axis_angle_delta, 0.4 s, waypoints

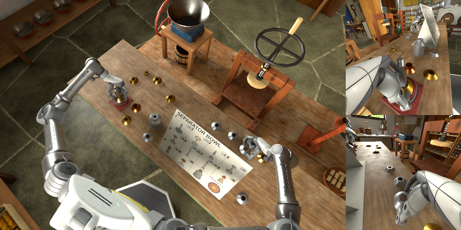R 620 -419 27, -28 42 -87, 85 52 -2, 31, tips 14 18 126, 16 82 124, 7 47 74, -11 44 66. L 589 361 55, -44 -24 -87, -51 86 2, 32, tips 14 -17 126, 16 -83 126, 7 -48 68, -11 -47 60. Base. Camera 173 -191 1155, 37 18 -91, 43 -90 0

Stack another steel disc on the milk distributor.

right position: 1.7 5.0 8.7; rotation: 0.20 -0.11 0.97 2.4; gripper: 1.6; thumb: 0.2 2.8 -0.9; index: 0.4 -2.6 -1.0; middle: 0.0 0.0 -0.5; ring: 0.0 0.1 -0.5
left position: 0.9 0.7 2.7; rotation: -0.02 -0.10 0.99 0.5; gripper: 4.3; thumb: -0.2 0.7 0.5; index: 0.0 -0.7 0.6; middle: 0.0 0.1 1.1; ring: 0.0 0.3 0.9
base: 0.0 0.0 0.0
